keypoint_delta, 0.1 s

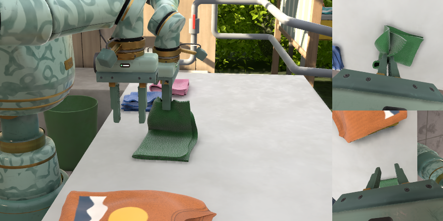R -71 296 818, 1 100 0, -99 1 10, 39. L 3 361 1091, 1 100 10, -18 10 -98, 6. Base. Camera 1269, 0 33 94, 100 0 0

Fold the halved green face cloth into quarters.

R500500500 L494509469503500517502498508 B500500500
